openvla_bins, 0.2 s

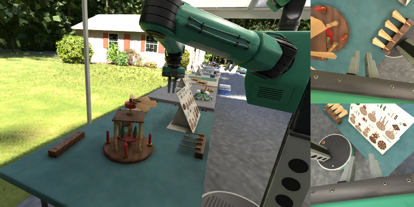R 582 -272 1318, -58 81 -12, -57 -29 77, 28. L 83 -67 861, -8 95 30, 100 7 4, 13. Base. Camera 515, 8 -95 -30

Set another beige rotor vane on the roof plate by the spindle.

129 128 128 128 128 128 66 129 128 128 128 128 128 30 97 100 128
